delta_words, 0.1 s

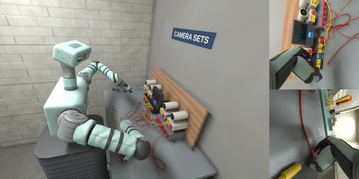R -45 778 484, -43 88 -22, 46 0 -89, 3, tips 14 27 91, 15 49 91, 5 36 63. L -32 585 1000, 9 88 48, -98 0 17, 12, tips 14 -22 91, 14 -57 92, 5 -37 62. Base. Camera 779, 2 48 87, 100 -5 0

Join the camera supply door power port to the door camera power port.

R down 1 close 3t502510494i502490494m500500497 L right 0 open 1t500500500i500500500m500500500 B500500500
